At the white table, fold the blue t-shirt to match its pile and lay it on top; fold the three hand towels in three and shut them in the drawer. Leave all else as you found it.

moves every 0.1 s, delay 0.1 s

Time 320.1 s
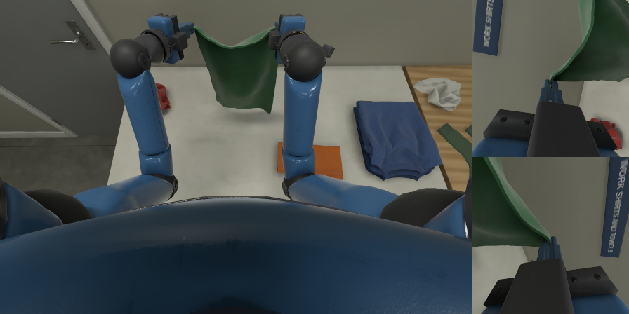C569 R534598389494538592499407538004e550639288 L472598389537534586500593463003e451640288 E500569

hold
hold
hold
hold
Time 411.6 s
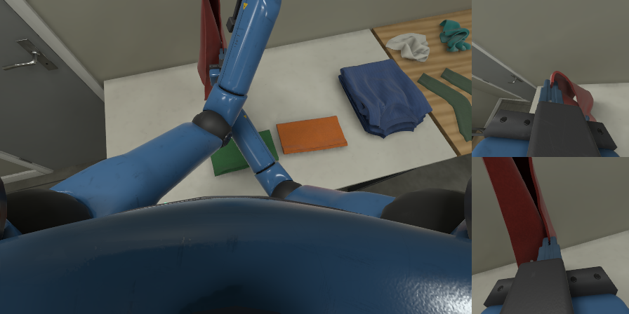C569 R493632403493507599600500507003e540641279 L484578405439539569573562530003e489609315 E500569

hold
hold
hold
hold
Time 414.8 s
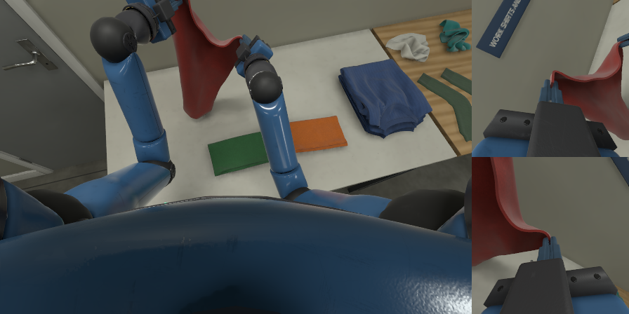C569 R511609391482526595557424532003e547643277 L466583392536525590531588463003e447635296 E500569

R506483497498496487500 L494503497500512504500
R506483497499496486500 L494504497501511504500
R505482497499496486500 L494504497501511504500
R505481497499496486500 L494503496501511504500
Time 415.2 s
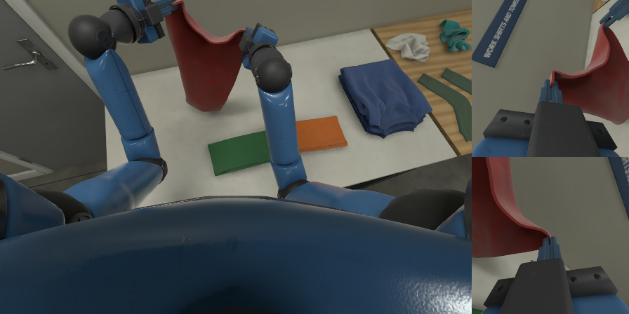C569 R513601390482532593538415536003e545641284 L463584391550527582518590460003e442634297 E500569

R505481498499496486500 L494503496501511504500
R504481498499496485500 L494504497500510504500
R504480498499496485500 L495504497500510504500
R503482498499496487500 L496503497501509503500
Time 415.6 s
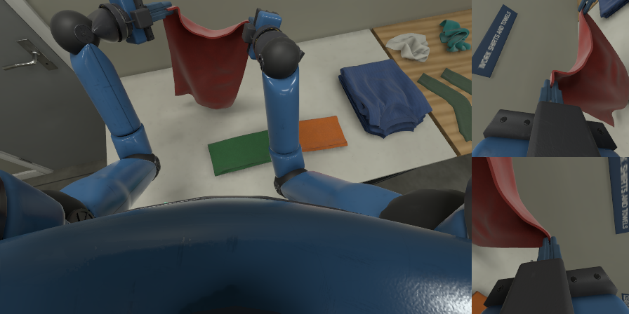C569 R515593389484537592515409539003e542636292 L461586389561529574506591459003e437633299 E500569

R502484499499496489500 L496503498501508502500
R502487499500497491500 L497503498500506502500
R502491499500499494500 L498501498500504502500
R501496499500500497500
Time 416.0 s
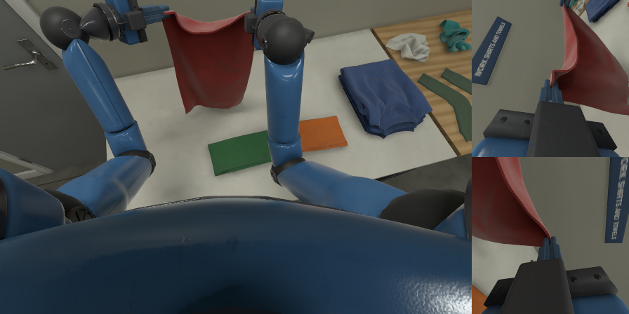C569 R516588388485540591501408540003e540633297 L459587388567531568500591459003e435632300 E500569

hold
R500499500
hold
hold
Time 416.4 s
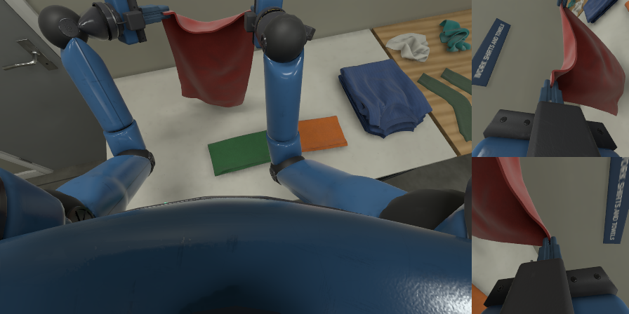C569 R516587389486540591501408540003e540633298 L459587388567531568500591459003e435631301 E500569

hold
hold
hold
hold
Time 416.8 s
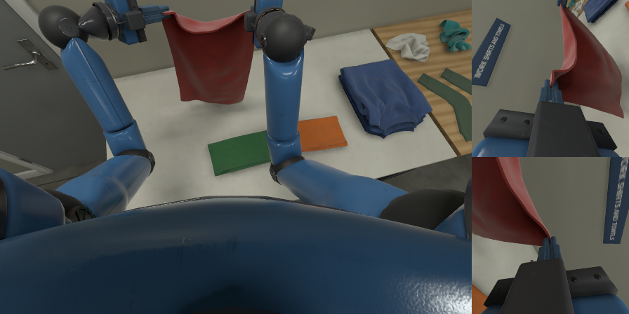C569 R516587389486540591501408540003e540633298 L459587388567531568500591459003e435631301 E500569

hold
hold
hold
hold
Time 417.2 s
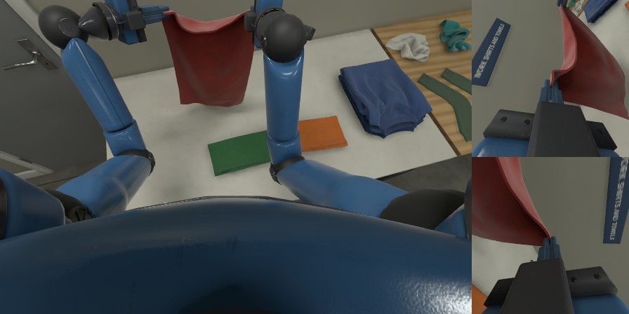C569 R516587389486540591501408540003e540633298 L459587388567531568500591459003e435631301 E500569

hold
hold
hold
hold
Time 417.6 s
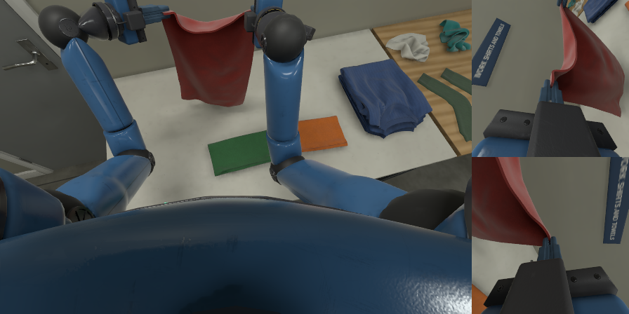C569 R516587389486540591501408540003e540633298 L459587388567531568500591459003e435631301 E500569

hold
hold
hold
hold
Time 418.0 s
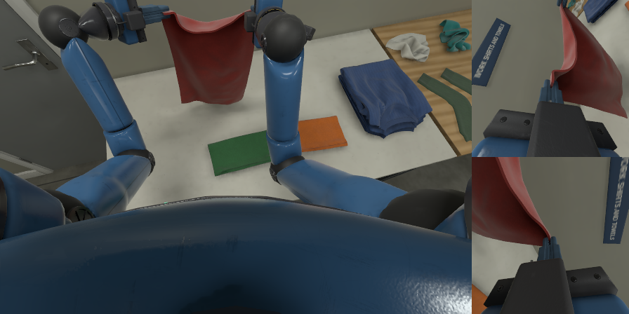C569 R516587389486540591501408540003e540633298 L459587388567531568500591459003e435631301 E500569

hold
hold
hold
hold
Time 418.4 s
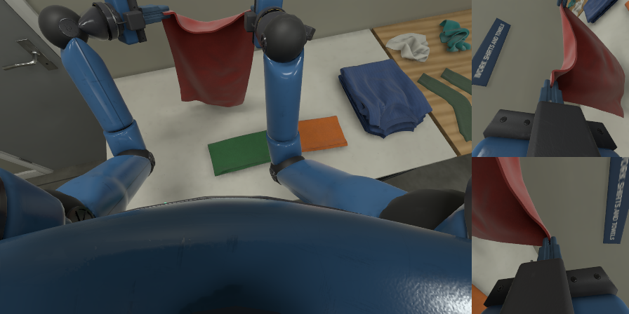C569 R516587389486540591501408540003e540633298 L459587388567531568500591459003e435631301 E500569

hold
hold
hold
hold
